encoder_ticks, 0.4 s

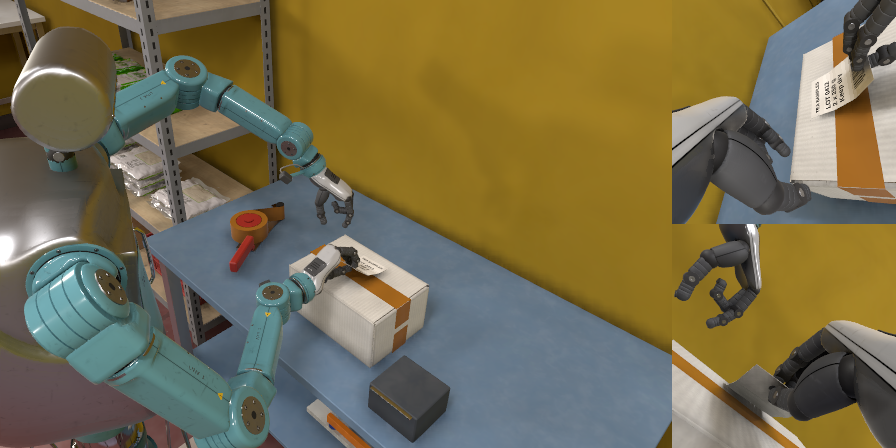R joints 37 12 -65 91 -57 -43 88, 562 54 935, 77 29 -57, 54 20 82, 0, tips 15 44 123, 21 54 125, 4 56 124. L joints 110 40 -125 87 93 -30 14, 589 205 955, -2 2 -100, -84 54 3, 22, tips 15 -21 124, 15 -73 125, 6 -44 74. Torso joints 325. Base. Camera 156 -831 1707, 32 76 -56, 93 -38 2
2465,2188,1305,3080,1397,1562,3044,0,15,44,123,21,54,125,4,56,124,3295,2504,631,3036,3111,1703,2213,22,15,-21,124,15,-73,125,6,-44,74,325,0,0,2048

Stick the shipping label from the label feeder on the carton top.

2449,2191,1303,3080,1372,1564,3061,0,15,52,119,20,45,121,4,54,123,3260,2383,644,2966,3075,1706,2306,22,15,-21,124,15,-73,125,6,-44,74,325,0,0,2048
